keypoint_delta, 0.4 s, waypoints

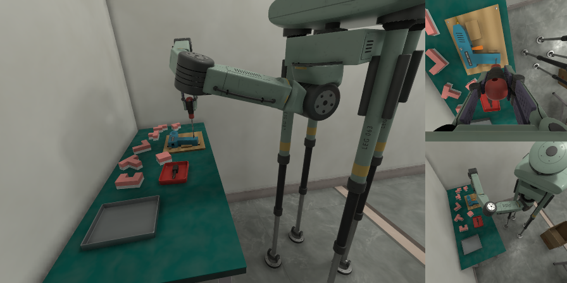R -119 204 886, 0 100 0, 100 0 -10, 31. Base. Camera 414, -3 41 91, 100 7 0

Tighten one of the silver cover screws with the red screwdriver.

R497501501533501531469500465 B500500500
